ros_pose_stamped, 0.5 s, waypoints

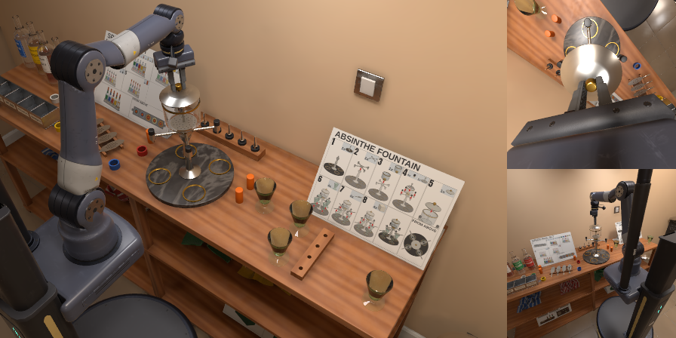R 519 47 392, 1 -1 -100, -86 51 -1, 21. Base. Camera -373 -870 1290, 58 41 -71, 58 -82 0
pose: {position: {x: 0.5193, y: 0.0475, z: 0.3924}, orientation: {x: -0.496, y: 0.868, z: -0.005, w: 0.002}}
gripper: {position: 0.0207}
base: {forward: 0.0000, left: 0.0000, turn_left: 0.000}

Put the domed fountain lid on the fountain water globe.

pose: {position: {x: 0.5197, y: 0.0456, z: 0.3750}, orientation: {x: -0.496, y: 0.868, z: -0.005, w: 0.002}}
gripper: {position: 0.0001}
base: {forward: 0.0000, left: 0.0001, turn_left: 0.000}
